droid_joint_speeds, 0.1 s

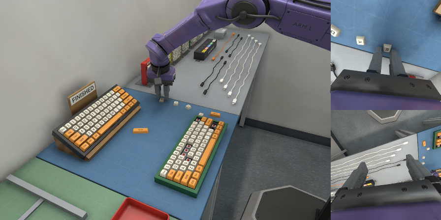R joints 145 31 70 114 105 101 -139, 354 -58 1146, 0 0 -100, 0 100 0, 94. L joints 108 10 18 58 1 -58 -52, 645 202 841, 5 -17 -98, 96 29 0, 22. Torso joints 742. Camera 196 877 1320, 45 -69 -56, -84 -54 0

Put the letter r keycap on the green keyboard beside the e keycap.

[0.00, 0.00, 0.00, -0.01, 0.00, 0.00, -0.01, 0.00, -0.03, -0.01, 0.01, -0.05, 0.01, -0.03, 0.00, 0.88, 0.000]
